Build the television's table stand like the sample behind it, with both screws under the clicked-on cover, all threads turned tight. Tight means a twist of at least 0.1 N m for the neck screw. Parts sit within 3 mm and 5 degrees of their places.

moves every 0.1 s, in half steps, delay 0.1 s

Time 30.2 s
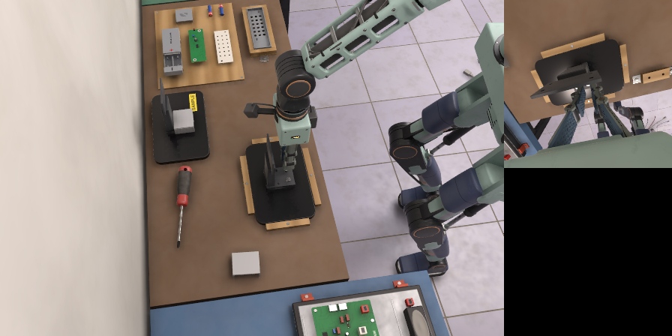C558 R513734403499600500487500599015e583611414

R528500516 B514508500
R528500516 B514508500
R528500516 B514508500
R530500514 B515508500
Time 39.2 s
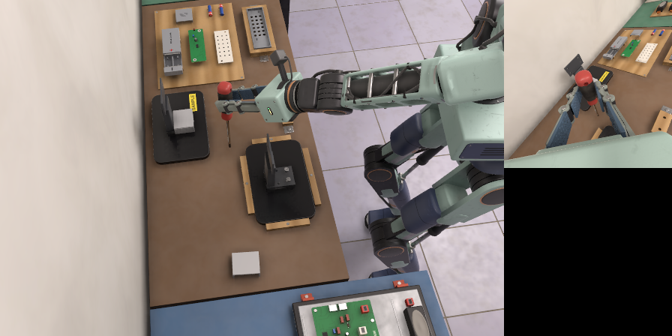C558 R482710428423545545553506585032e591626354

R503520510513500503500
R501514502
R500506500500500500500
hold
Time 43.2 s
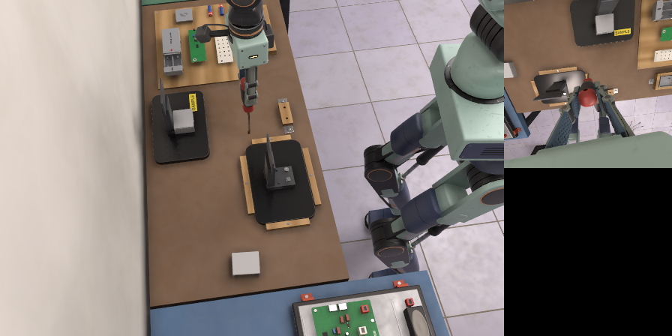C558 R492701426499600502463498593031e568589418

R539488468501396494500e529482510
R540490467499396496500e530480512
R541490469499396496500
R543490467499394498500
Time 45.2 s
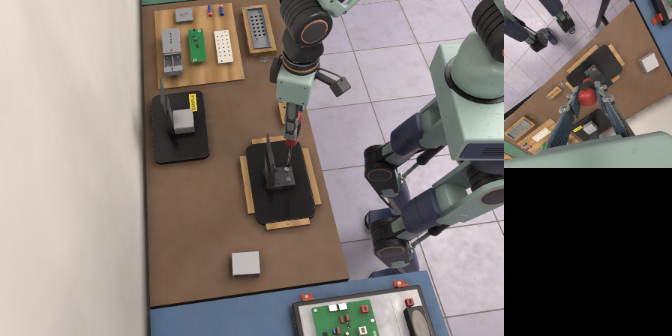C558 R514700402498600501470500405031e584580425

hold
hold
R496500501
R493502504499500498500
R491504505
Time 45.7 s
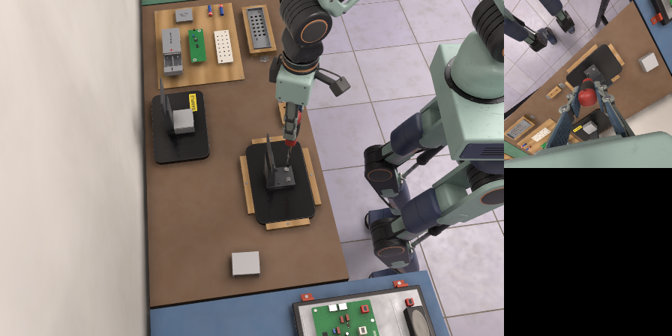C558 R514700403499600500470500405031e583580425

R494508502499500498500
R497508500
R499510498
R500510500
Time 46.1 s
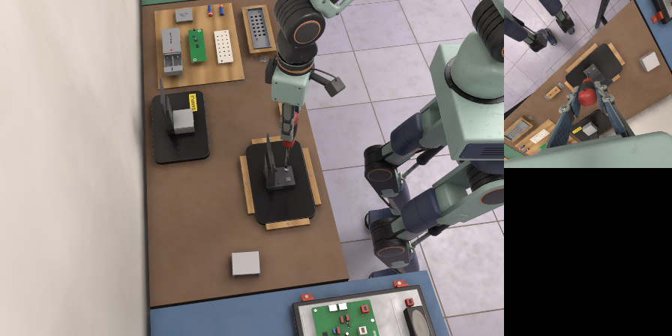C558 R513702403499600500470500405031e581581425

R501512502
R500512500500500500500
R500500500
hold
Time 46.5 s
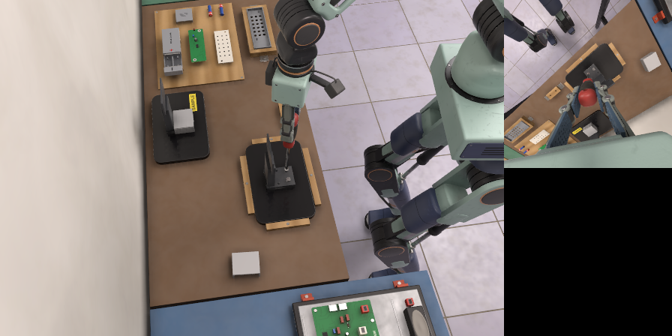C558 R513703403500600500470500405031e581581425

hold
hold
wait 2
R500504500
R500506500500508500500
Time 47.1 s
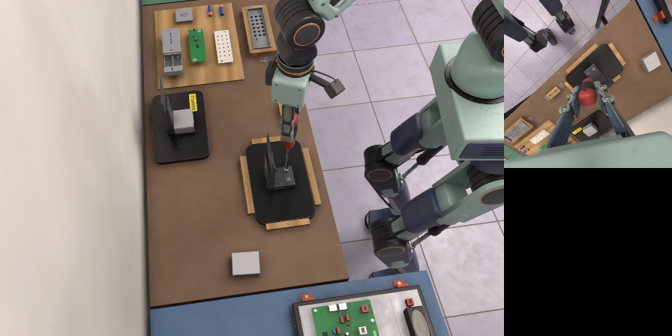C558 R513703403500600500470500405031e581581425

R500506500500546500500
R500506500500588500500
R502506499501608502500
R502506499501612502500
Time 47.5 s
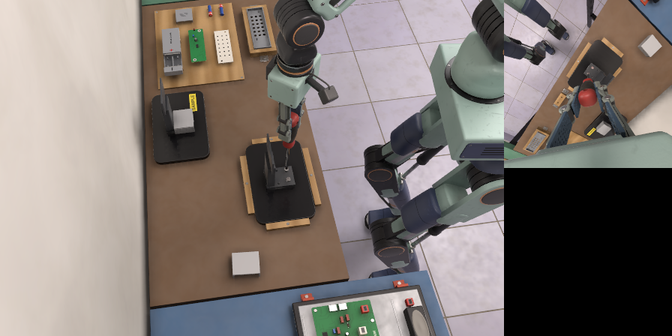C558 R513703403500600500440500420031e581581424

R500506500500612500500
R500506500500612500500
R499508498500614500500
R500508497501614502500
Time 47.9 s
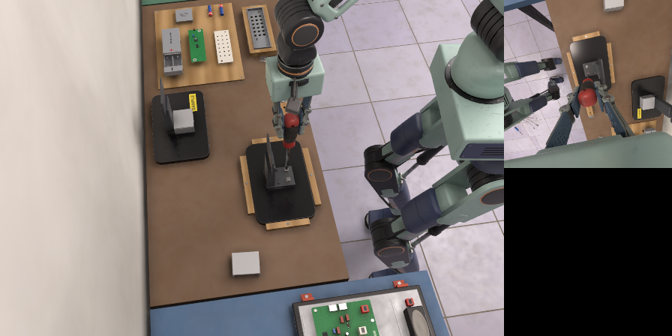C558 R513703403500600500400500492031e582581421

R499506498501612502500
R500506500500612500500e503504475
R498506501500614500500
R499506498501612502500
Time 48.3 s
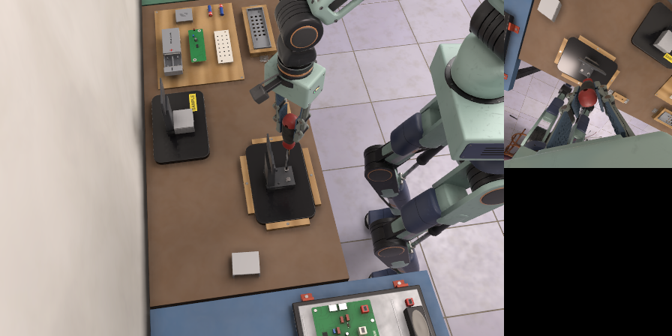C558 R513703403500600500428500569031e582582417

R500506500501612502500
R500506500500612500500
R498506501500612500500
R500506500502614499500
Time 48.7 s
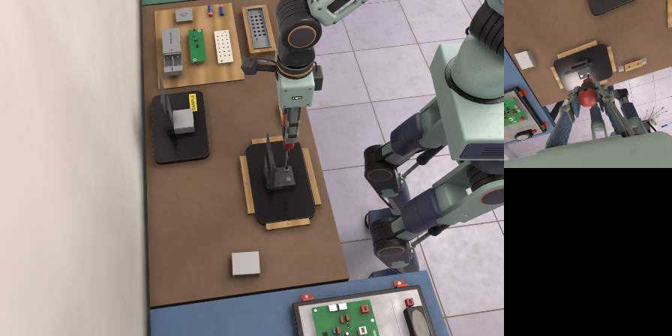C558 R513703402500600499514501599031e584582412

R500506500502614499500
R500506500500614500500e503508469
R501506502500614500500
R500506500503612500500
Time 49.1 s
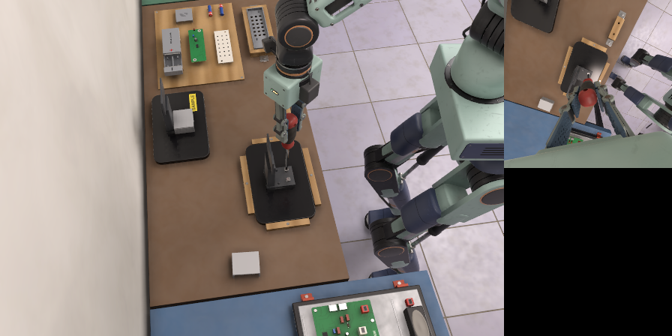C558 R512703403500600499578500563031e584583408

R501506502502612499500
R501506502500612500500
R501506502500614500500
R503506500502612499500
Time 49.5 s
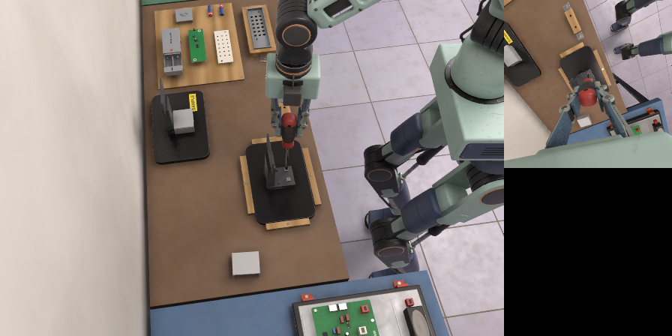C558 R512703403500600499599500484031e585584402

R503506500502612499500e504518455
R503504500502606499500
R502498499502566499500
R500492500502516499500
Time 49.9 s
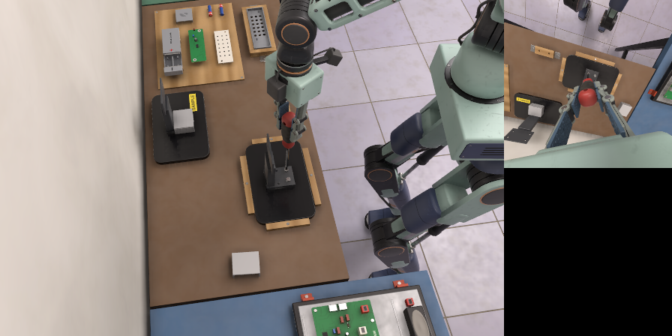C558 R513703403499600499550500413031e587588393

R500492500502456499500
R500496500500410500500
R499498498499390498500
R499498498499388498500
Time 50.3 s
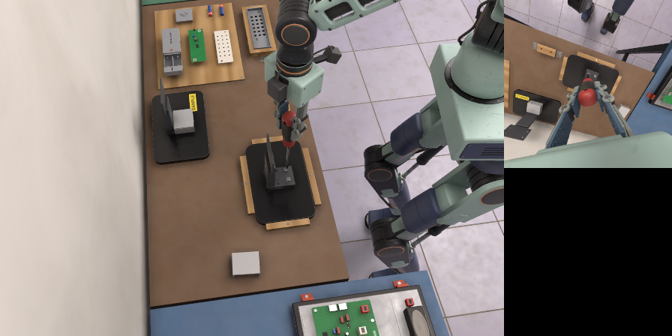C558 R513702403500600500574500432031e587586396

R499498498497386500500
R500500500497386500500
R502500499500386500500
R500500497500388500500
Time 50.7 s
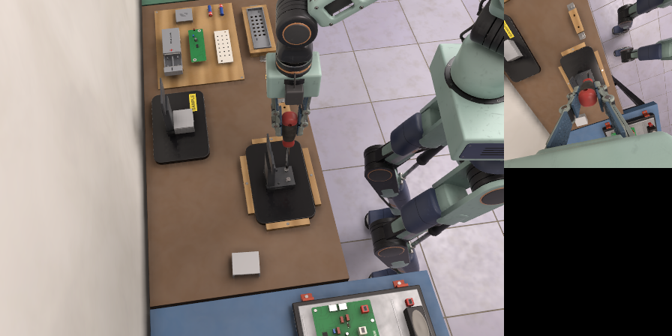C558 R512702403500600499599500512031e585584404

R500498497500388500500
R500498500499386498500
R502500499499388498500e497498515
R502500499499388498500
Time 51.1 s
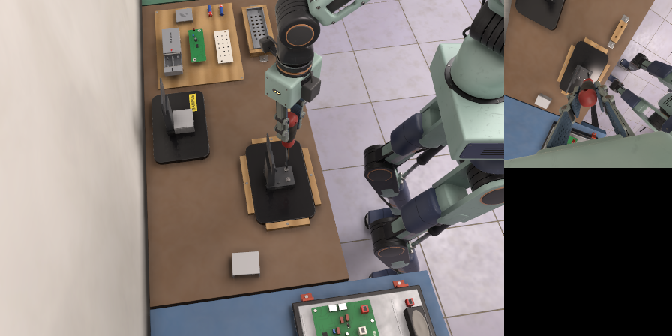C558 R513702402500600500556500583031e584582410

R503500500500386500500
R501500502500386500500
R501500502500388500500
R500498500500388500500
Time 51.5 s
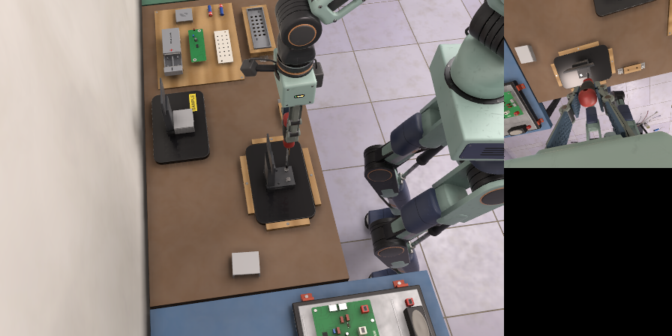C558 R513702403500600500465500594031e584581415

R500498500500386500500
R500500500500386500500
R500500500499386498500
R501500502500386497500
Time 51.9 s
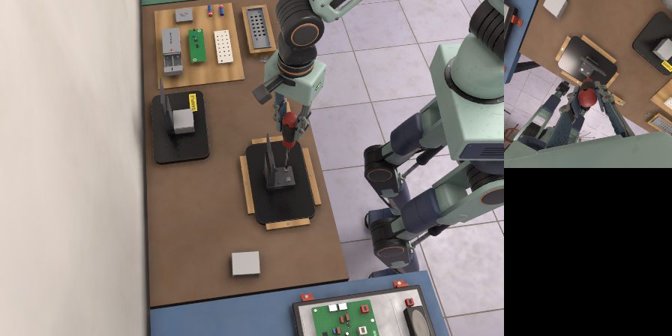C558 R513702403500600500411500545031e583581418

R500500503500386500500
R498502501500396500500e499498508
R500506500500434500500
R500512500
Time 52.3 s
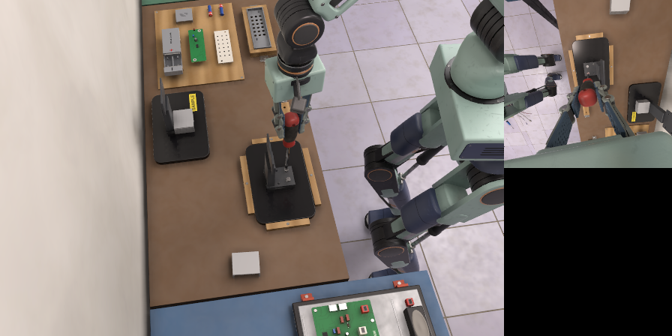C558 R513702403500600500409500458031e582581421

R501510502
hold
hold
hold
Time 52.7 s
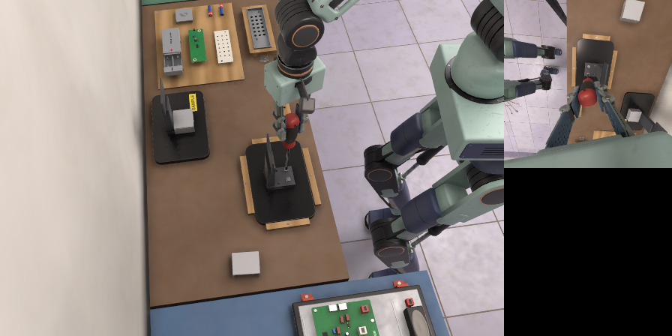C558 R513703403500600500411500454031e581581421

R500504500500548500500
R502504499500596500500
R502504499501614502500
R502504499501614502500
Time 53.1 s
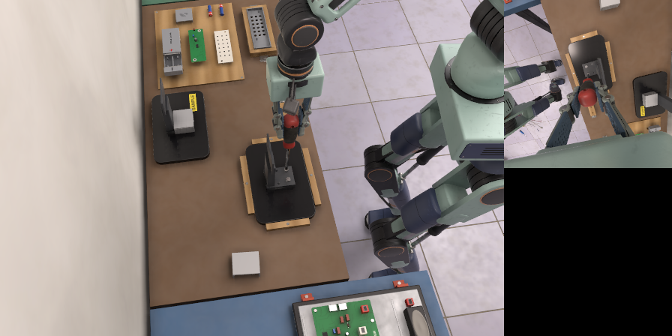C558 R513703403500600500400500508031e582581419

R500504500500616500500
R500504500500616500500
R502504499500616500500
R502504499500616500500e504504473
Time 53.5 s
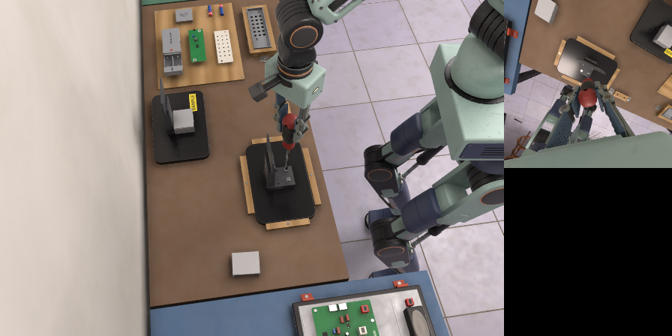C558 R513703403500600500432500573031e583581417

R502504499500618500500
R502504499502618499500
R500504500502616499500
R500504500500616500500
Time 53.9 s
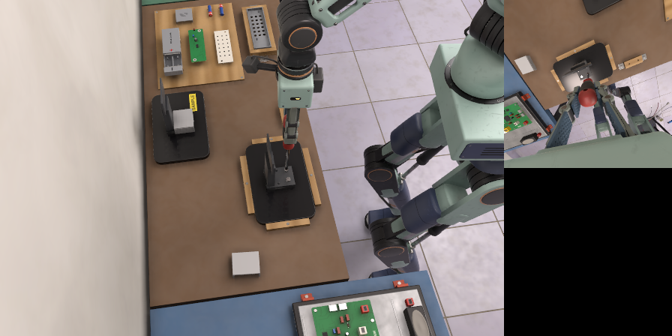C558 R513703402500600500511500599031e584582412

R501504502500616500500
R500504500500614500500
R500504500500616500500e502510467
R500504500502616499500
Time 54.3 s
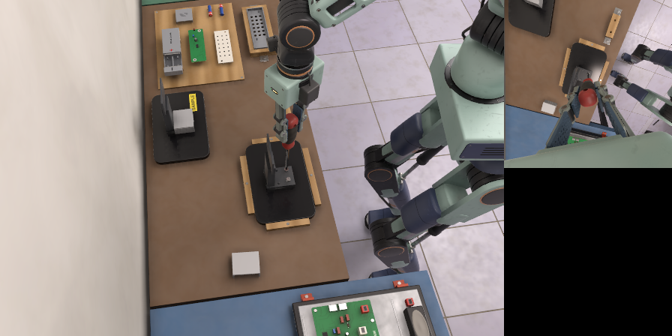C558 R513703403500600499588501548031e585583406

R502504499502616499500
R501504502500616500500
R504504502500614500500
R503504500500616500500
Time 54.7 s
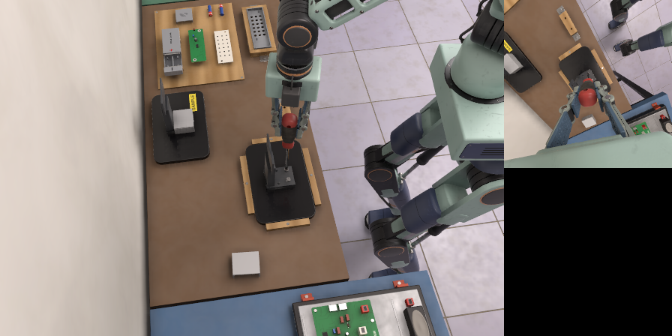C558 R513703403499600499594500465031e586585400

R503504500502618499500e505520452
R502504499502608499500
R502498499502568499500
R502490499502518499500
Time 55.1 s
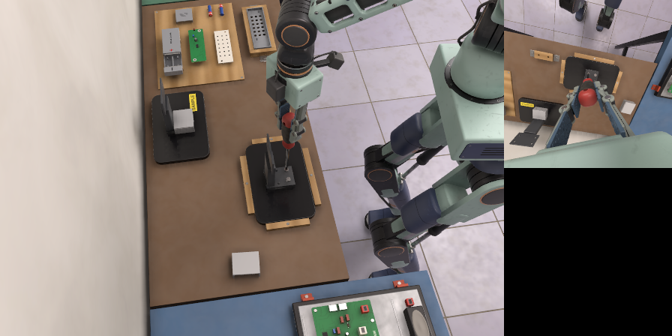C558 R513703403499600500548500412031e587588392

R501490502499458498500
R500496500499412498500
R499500498499392498500
R499498498500388500500
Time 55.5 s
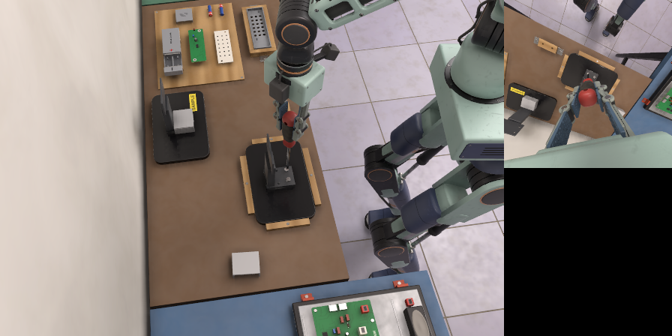C558 R513702403500600500580500441031e587586396

R499498498498388501500
R502498499497386500500
R502500499499386498500
R500500500500388500500
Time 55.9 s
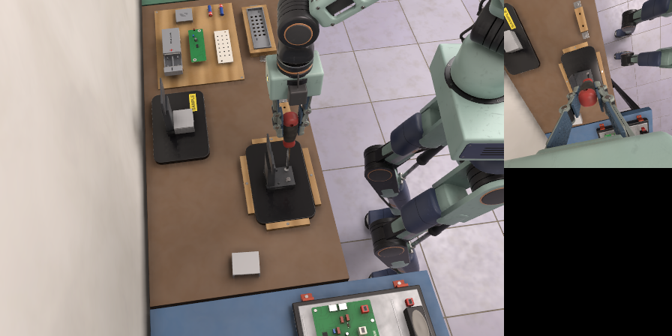C558 R513702403500600499598500522031e586584404

R499498498500388500500e497496518
R502498499500386500500
R502500499500388500500
R503500500499388498500
